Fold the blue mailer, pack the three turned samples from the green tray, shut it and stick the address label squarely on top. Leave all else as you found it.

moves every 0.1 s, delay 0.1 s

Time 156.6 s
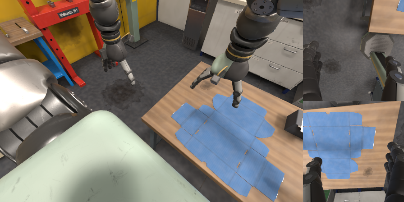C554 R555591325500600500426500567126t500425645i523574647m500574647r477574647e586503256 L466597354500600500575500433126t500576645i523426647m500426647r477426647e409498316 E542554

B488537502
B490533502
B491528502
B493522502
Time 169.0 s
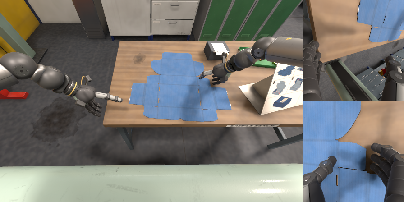C558 R581646380477591535597524503069t500456645i523543646m500543646r477542646e626546293 L450631325561579501579439502126t500576645i523426647m500426647r477426647e359561267 E499558

R498503498
R492502499r500502502
R483500499
R471501499
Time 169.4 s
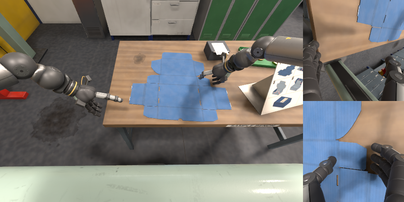C558 R580646380477591535597523503069t500456645i523543646m500543646r477544646e625545294 L450631325561579501579439502126t500576645i523426647m500426647r477426647e359561267 E499558

R463502500
R458502500r500497501e482499519
R459502499
R462502499r500497501
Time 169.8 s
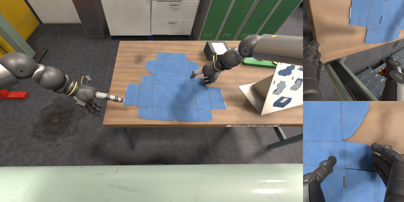C558 R566646380477591535597523503069t500456645i523543646m500543646r477545647e620545300 L450631325561579501579439502126t500576645i523426647m500426647r477426647e359561267 E499558

R468502499
R481502499r500499500
hold
R499502498
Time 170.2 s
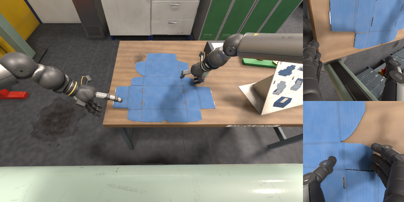C558 R553646380477591535597523503069t500456645i523543646m500543646r477543647e614545305 L450631325561579501579439502126t500576645i523426647m500426647r477426647e359560267 E499558

Rr500498500
R498502498
R490502497500499501500
R481501496500498501500
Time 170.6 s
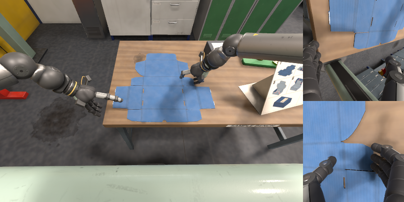C558 R553646380477591535597523503069t500456645i523543646m500543646r477544647e614545305 L450631325561579501579439502126t500576645i523426647m500426647r477426647e359560267 E499558

R474501496500498501500r500498500
R471501495500497501500
R473501495500497501500
R477501496500498501500r500500501
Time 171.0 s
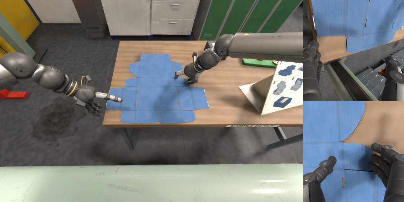C558 R543646379476591534597524506069t500456645i523543646m500543646r477542646e609545308 L450631325561579501579439502126t500576645i523426647m500426647r477426647e359560267 E499558

R487501497
R495501498500499501500
hold
hold
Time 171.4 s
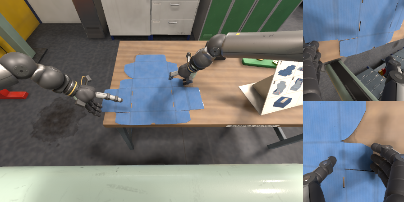C558 R537646378475591533597524508069t500456645i523543646m500543646r477543647e606545311 L450631325561579501579439502126t500576645i523426647m500426647r477426647e359560267 E499558

R503489498t500498500i500502500m500502500r500501500 L504503496494501506500t500498500i500502500m500502500r500502500
R506478494498500501500t500500499i500501500m500501500r500500501 L508507493487502513500t500495500i500505500m500505500r500505500
R510478480493500501500t500500499r500501500 L512510491482503519500t500492500i500508500m500508500r500508500
R511487462487499501500t500501500i500499500m500499500e511487490 L513514490481503521500t500490500i500510500m500510500r500510500e539494562
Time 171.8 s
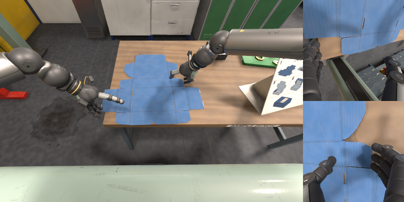C558 R538641377474591532597524508071t500455645i523543646m500543646r477543647e608543309 L451633323554584493584446506126t500573645i523429647m500429647r477429647e363561275 E499558

R512493454484499501500r500500499e511489490 L510521492486502517500t500490500i500510500m500510500r500510500e535488550
R512496452483499501500 L505526496492501511500t500492500i500510500m500510500r500510500e526490533
R511498451483499501500 L501524499t500493500i500510500m500510500r500510500e515495518
R510498451483499501500 L499516501499500501500t500494500i500511500m500511500r500511500e508500509
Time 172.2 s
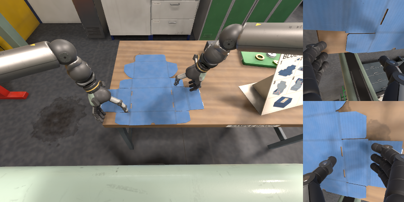C558 R542638359472595512596527504070t500456645i523543646m500543646r477543646e613538304 L454642320533590472594470513103t500562645i523441647m500441647r477441647e375558294 E499558

R510499451482498501500 L499510500t500493499i500511500m500511500r500511500
R511500453482498501500 Lt500493499i500507501m500509500r500509500
R511501454482499501500 Lt500492500i500508502m500504500r500504500
R510502456483499501500 L503506500t500491500i500506502m500503500r500503500
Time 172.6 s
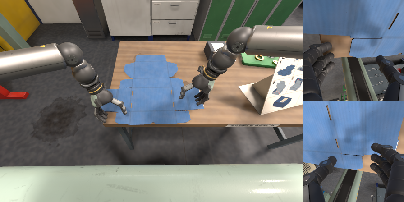C558 R547637338471595487596529498069t500456645i523543646m500543646r477543646e618539300 L453645321530591472595473514083t500554645i523451645m500454647r477454647e378557297 E499558

R507512469488499501500 Lt500499500i500505502
R504522485493499500500 Lt500490499i500511501m500508499r500508499
R501522496 Lt500477497i500518500m500514498r500514498
R500516500499500500500e495505506 Lt500468494i500522499m500517498r500517498
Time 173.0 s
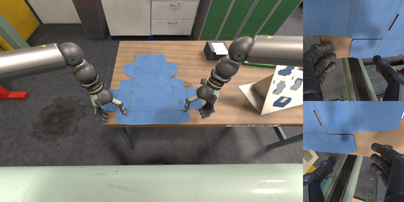C558 R550642324470591470595529494069t500456645i523543646m500543646r477543646e620542299 L453645321529592472596474514073t500548645i523453645m500458647r477458647e378557298 E499558

R500508501 Lt500503500i500497502m500494501r500494501
Ri500502501 Li500487502
Ri500504501 Li500482503
Ri500505502 Li500482502
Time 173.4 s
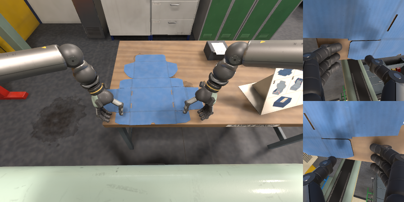C558 R551646324471591470596529494069t500456645i523540645m500543646r477543646e619543300 L454646321531591472595471513057t500536644i523468645m500462647r477462647e378558297 E499558

Li500481502
Ri500506502 Li500479502
R499502501i500507502 L498502500i500478501
R499502503i500508502 L498501502i500476501
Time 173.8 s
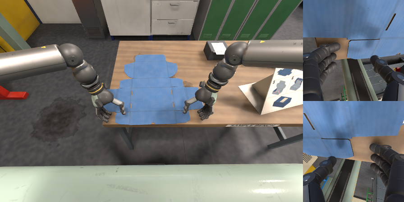C558 R551646324471591470596528494069t500456645i523540646m500543646r477543646e618543301 L454646322532591472595471512069t500544645i523466646m500457647r477457647e377558297 E499558

R499501504 L498500503i500476500
R499501505i500508501 L498500504i500478500
R499501505i500508501 L498501505i500480499
R499501504i500508501 L499501505
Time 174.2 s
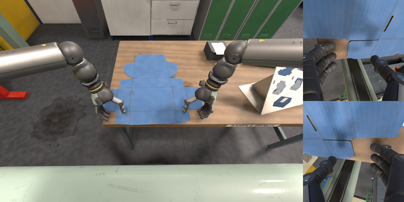C558 R550645326471591470596529494069t500456645i523541647m500543646r477543646e618543301 L454645323531591472595471513069t500544645i523455647m500457647r477457647e378557298 E499558

R499501505500500501500i500508501 L499502507500501499500i500486499
R499501506500501501500 L498502509i500489499
R499502507 L498502510500501499500i500493500
R499502507500501501500 L498503510500501499500i500496500
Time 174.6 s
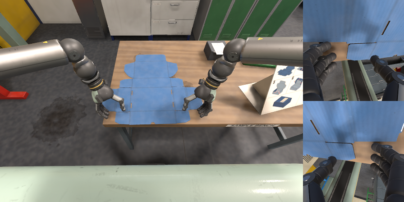C558 R550645328470591470595529493069t500456645i523544647m500543646r477543646e617543302 L454644326531591472595471512069t500544645i523448646m500457647r477457647e380557300 E499558

R499502507i500506500 L499503509i500499500
R499502505500501501500 L499503506i500501500
R499502503 L500502503500501498500i500502501
Ri500505500 L500502501i500503501
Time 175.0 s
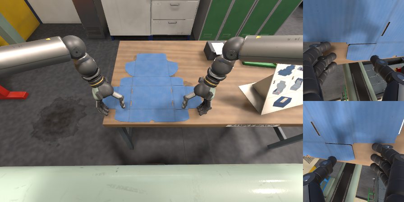C558 R550645331470591470595529491069t500456645i523544647m500543646r477543646e616543303 L453644330530591471595472512069t500544645i523448646m500457647r477457647e382556301 E499558

Ri500504500 Li500504501
L501502500i500506501
R500500500t500498500i500505500m500502500r500502500 Lt500498501i500501501m500501500r500501500
R498489499501499500500t500494500i500509499m500506500r500505500 L502498499t500495500i500505500m500505499r500505499
